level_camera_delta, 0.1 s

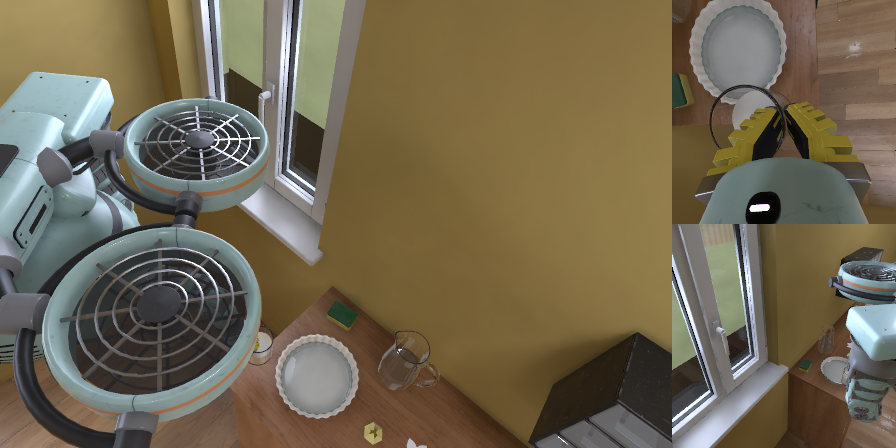R -78 1042 450, 43 88 -21, -59 10 -80, 1. Camera 2046, 11 74 66, 99 -15 0

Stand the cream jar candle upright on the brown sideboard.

R502508466500511500499
